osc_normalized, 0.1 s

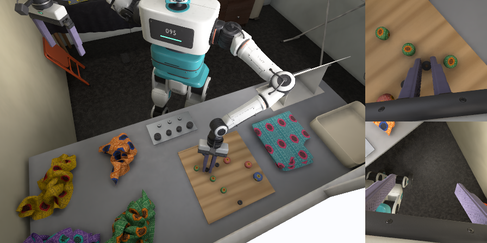R 385 -356 424, 0 0 -100, 0 -100 0, 128. L 525 336 27, 40 7 -91, 18 -98 0, 19. Base. Camera 858 283 954, -50 -14 -85, -34 94 5

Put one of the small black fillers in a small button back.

[0.000, 0.000, 0.000, 0.000, 0.000, 0.000, -1.00, -0.001, 0.000, 0.062, 0.000, 0.000, 0.000, 0.81, 0.000, 0.000, 0.000]
